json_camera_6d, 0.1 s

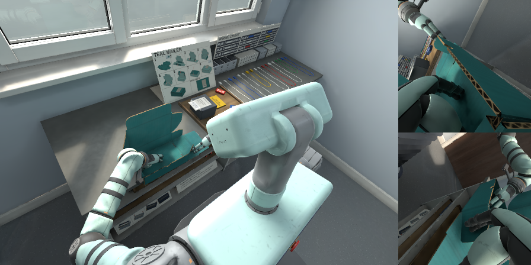R 16 73 982, -34 39 86, -78 38 -49, 81, tips 13 -11 103, 18 89 104, 4 90 105. L -220 150 905, -29 43 85, -79 39 -47, 81, tips 13 11 102, 18 -90 104, 3 -90 105. Base. Camera 1537, 14 -65 -75
{"right": {"position": [0.016, 0.073, 0.982], "rotation": [0.520, 0.836, -0.177, -0.784, 0.384, -0.487], "gripper": 0.081, "thumb": [0.013, -0.011, 0.103], "index": [0.018, 0.089, 0.104], "middle": [0.004, 0.090, 0.105]}, "left": {"position": [-0.220, 0.150, 0.905], "rotation": [0.539, 0.811, -0.228, -0.789, 0.392, -0.473], "gripper": 0.081, "thumb": [0.013, 0.011, 0.102], "index": [0.018, -0.090, 0.104], "middle": [0.003, -0.090, 0.105]}, "base": [0.000, 0.000, 0.000]}

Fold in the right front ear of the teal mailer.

{"right": {"position": [-0.009, 0.064, 0.984], "rotation": [0.527, 0.827, -0.193, -0.785, 0.388, -0.483], "gripper": 0.081, "thumb": [0.013, -0.011, 0.104], "index": [0.018, 0.088, 0.105], "middle": [0.004, 0.089, 0.105]}, "left": {"position": [-0.222, 0.157, 0.911], "rotation": [0.539, 0.809, -0.235, -0.788, 0.385, -0.480], "gripper": 0.073, "thumb": [0.016, 0.006, 0.103], "index": [0.022, -0.088, 0.105], "middle": [0.003, -0.086, 0.107]}, "base": [0.000, 0.000, 0.000]}
